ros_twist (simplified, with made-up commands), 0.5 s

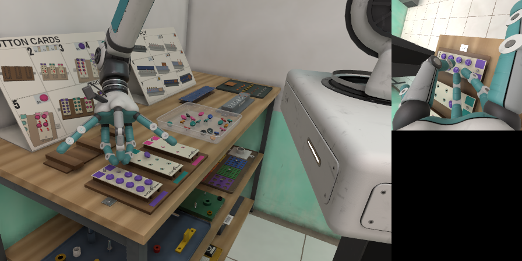R 479 -121 68, -30 64 -71, 31 -64 -71, 20, tips 0 -18 147, 113 -37 129, 10 15 147, -11 15 147, -114 -37 129. Base. Camera 264 410 393, 9 -91 -41, -99 -13 8

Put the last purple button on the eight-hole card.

twist: {linear: {x: -0.021, y: -0.025, z: 0.030}, angular: {x: -0.16, y: -0.11, z: 0.66}}
gripper: {position: 0.049}
thumb: {thumb_x: 0.000, thumb_y: -0.028, thumb_z: -0.001}
index: {index_x: 0.000, index_y: 0.000, index_z: 0.000}
middle: {middle_x: 0.016, middle_y: 0.022, middle_z: 0.000}
ring: {ring_x: -0.015, ring_y: 0.021, ring_z: 0.000}
little: {little_x: 0.000, little_y: 0.000, little_z: 0.000}
cmd_vel: {linear: {x: 0.000, y: 0.000}, angular: {z: 0.000}}
